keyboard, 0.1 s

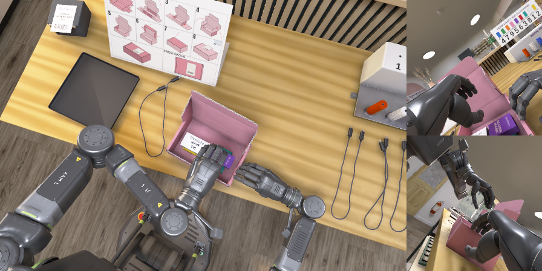R 114 902 67, -71 60 37, -54 -80 27, 40, tips 15 19 124, 21 74 125, 4 74 125, -12 75 122, -27 77 109. L 35 796 111, 30 79 54, -38 62 -69, 41, tips 15 -19 124, 21 -75 125, 4 -75 125, -13 -76 122, -28 -77 109. Base. Camera 1823, -1 97 23, 100 1 0

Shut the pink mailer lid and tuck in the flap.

R> x15 L> d4 r22 w6 i1 l1 x6 thumb 0 -8 -1 index 0 5 0 middle 0 2 0 little 0 2 0
